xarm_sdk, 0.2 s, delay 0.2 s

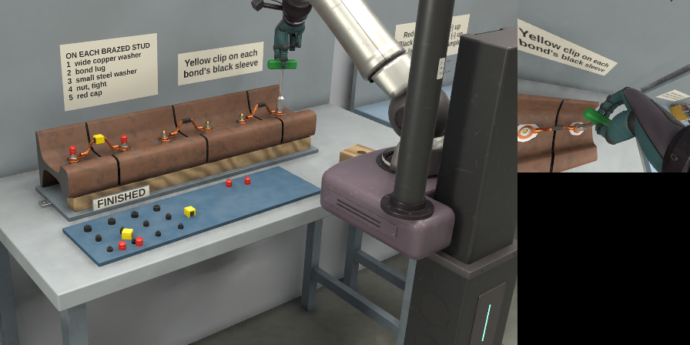R 682 -181 1044, -2 1 -100, 87 -49 -2, 14, tips 15 33 124, 23 61 125, 7 62 124, -10 43 56, -22 42 51. Base. Camera -712 1003 1539, 71 -57 -41, -61 -79 4
arm.set_servo_cartesian([682.4, -181.4, 1043.8, -178.7, 0.3, 60.6])
arm.set_gripper_position(124)
arm.move_thumb(14.7, 32.8, 123.8)
arm.move_index(23.3, 61.5, 124.8)
arm.move_middle(6.8, 62.1, 124.3)
arm.move_ring(-9.8, 42.7, 56.2)
arm.move_little(-21.9, 41.6, 50.6)
base.move(0.0, 0.0, 0.0)

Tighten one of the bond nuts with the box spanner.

arm.set_servo_cartesian([683.8, -179.6, 1048.5, -179.8, 0.0, 117.4])
arm.set_gripper_position(0)
arm.move_thumb(18.9, 63.6, 109.9)
arm.move_index(20.9, 45.5, 119.0)
arm.move_middle(5.7, 49.1, 118.6)
arm.move_ring(-9.9, 42.9, 56.1)
arm.move_little(-21.3, 41.0, 51.0)
base.move(-0.2, 0.0, 0.0)
